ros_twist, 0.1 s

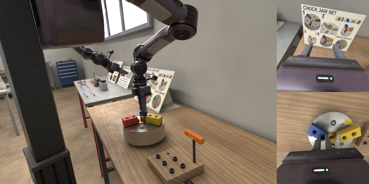R 358 1 922, 0 0 -100, -17 -99 0, 13. L 540 374 1060, 81 -15 -57, -18 -98 0, 70. Base. Camera -198 -628 1232, 63 73 -26, 74 -67 -10

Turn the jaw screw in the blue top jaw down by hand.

right_twist: {linear: {x: 0.004, y: 0.003, z: -0.001}, angular: {x: 0.00, y: -0.01, z: -2.21}}
right_gripper: {position: 0.008}
left_twist: {linear: {x: 0.000, y: 0.000, z: 0.000}, angular: {x: 0.00, y: 0.00, z: 0.00}}
left_gripper: {position: 0.070}
cmd_vel: {linear: {x: 0.000, y: 0.000}, angular: {z: 0.00}}
